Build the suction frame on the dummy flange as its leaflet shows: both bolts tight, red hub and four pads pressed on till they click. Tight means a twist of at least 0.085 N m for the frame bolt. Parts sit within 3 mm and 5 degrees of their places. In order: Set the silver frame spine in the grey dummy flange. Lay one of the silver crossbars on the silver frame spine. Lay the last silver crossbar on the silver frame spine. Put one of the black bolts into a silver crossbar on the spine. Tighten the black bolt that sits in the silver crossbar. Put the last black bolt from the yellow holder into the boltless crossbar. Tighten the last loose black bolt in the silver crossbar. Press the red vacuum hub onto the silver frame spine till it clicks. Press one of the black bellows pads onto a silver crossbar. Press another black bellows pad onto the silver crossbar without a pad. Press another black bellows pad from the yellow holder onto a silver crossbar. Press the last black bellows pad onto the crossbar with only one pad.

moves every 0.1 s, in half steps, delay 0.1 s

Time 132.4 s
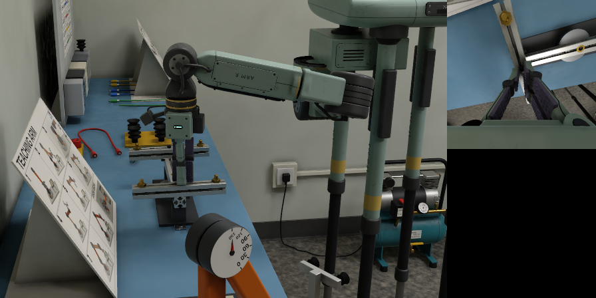C519 R479624571500600500521500598008e567582581

R495502495500624500500e498496501
R495502497500620500500
R495502497500622500500
R492502498500622500500e492500500
R492502500500622500500e497490503
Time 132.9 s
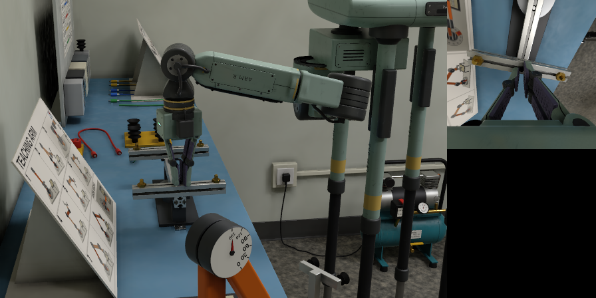C519 R478624570500600500596500527008e566583580

R493502503498622501500e496502499
R493502503500624502500e495512497
R495502503500614500500e500494502
R495502503500574500500
R498502501500532500514
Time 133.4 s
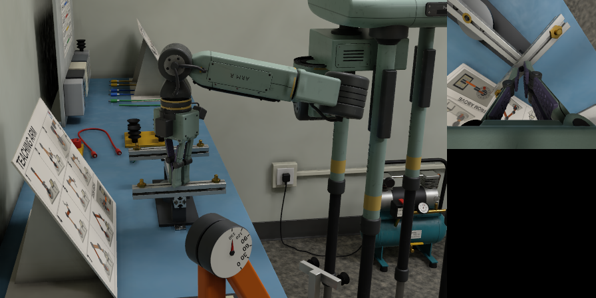C519 R476624570500600500572500430008e564582581

R500502500500506500510
R500502500
hold
hold
hold
R502500499500452500500
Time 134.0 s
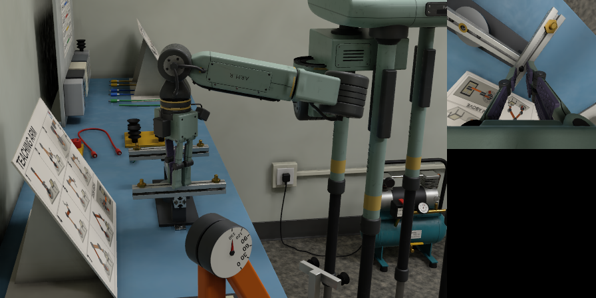C519 R476625570500600500567500426019e564582581

R505500497500404500500e508474508
R507498497500380500500
R506500499500380500500
R506500499500378500500
R506500501500378500500
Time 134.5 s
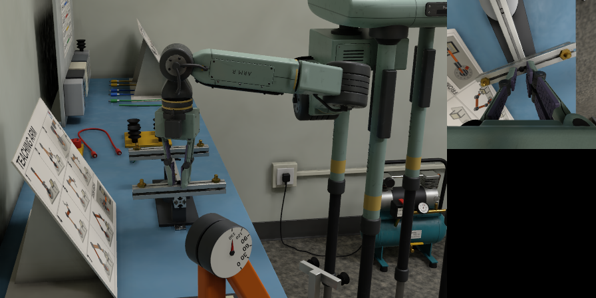C519 R477624570500600500600500493018e566576582

R506498501500378500500e508480508
R505498503500378500500e508496502
R505500505500376502500
R503502507500376502500e506502499
R503500507500380500500
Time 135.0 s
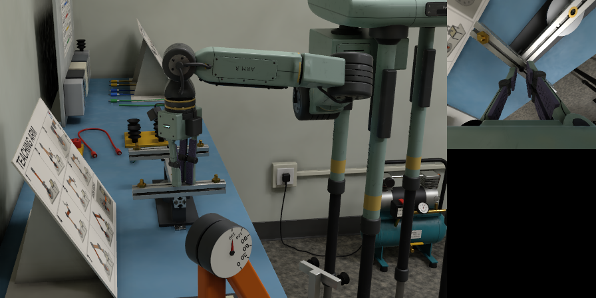C519 R479624571500600500552500586018e568572584

R501500506502378500500e499510496
R499498506500380500500
R497500505500376500500e499506498
R497500505500378500500e496502499
R495500505502376500500e496504499
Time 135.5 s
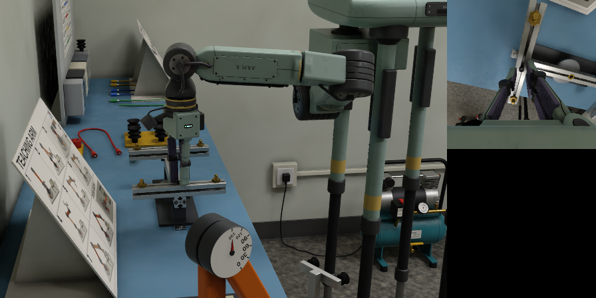C519 R479624572500600500449500586018e568572584

R495500503500380500500e494504499
R493500503500378500500
R494500501500378500500e493506496
R494500499500378500500
R492500498500376500500e494502499
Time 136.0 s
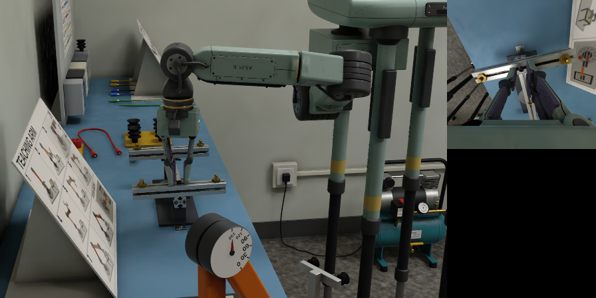C519 R477624573500600500400500495018e567572584

R493500496500376500500e492500500
R495500497500380500500e495494503
R497500495500386500482e497492503
R499498496500426500500
R500500498500470500500
